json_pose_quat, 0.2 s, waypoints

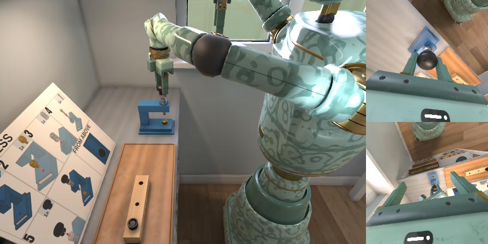R 340 -87 407, 0 0 -100, 0 100 0, 110. L 526 -75 189, 0 2 -100, -54 84 2, 44. Base. Camera 397 641 589, 5 -79 -61, -100 -7 1
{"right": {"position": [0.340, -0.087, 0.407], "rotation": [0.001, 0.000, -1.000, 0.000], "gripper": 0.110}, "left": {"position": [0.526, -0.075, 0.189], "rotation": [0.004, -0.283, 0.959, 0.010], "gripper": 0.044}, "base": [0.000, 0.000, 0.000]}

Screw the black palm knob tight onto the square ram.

{"right": {"position": [0.341, -0.087, 0.407]}, "left": {"position": [0.526, -0.074, 0.188], "rotation": [0.002, -0.055, 0.998, 0.009], "gripper": 0.034}}
